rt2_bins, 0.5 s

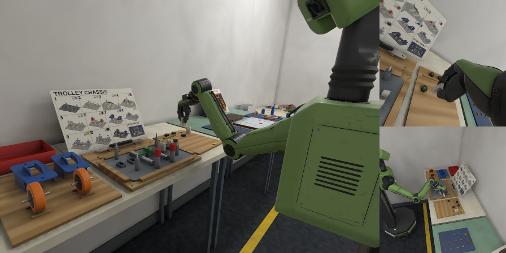R 642 -374 146, 11 -18 -98, 90 -41 18, 9, tips 14 34 124, 24 57 125, 6 59 125, -10 41 58. Base. Camera 94 472 383, 50 -83 -26, -85 -53 6

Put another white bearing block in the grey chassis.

0 123 110 134 88 33 148 255 128 128 128 128 128 128 128 128 128 128 129 127 128 128 128
